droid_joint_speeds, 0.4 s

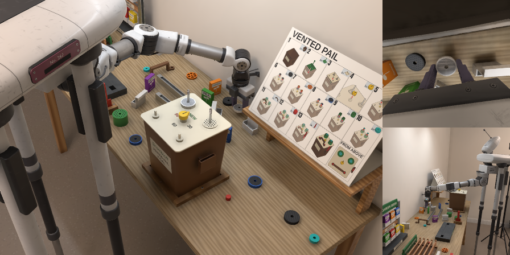R joints -9 80 102 70 98 73 137, 799 -281 37, 7 -2 -100, -36 -93 0, 48. Torso joints 678. Base. Camera -512 -776 1117, 67 36 -65, 49 -87 1

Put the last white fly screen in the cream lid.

[-0.25, 0.33, -0.20, 0.58, -0.19, 0.29, -0.24, 0.58, -0.003, 0.000, 0.000, 0.000]
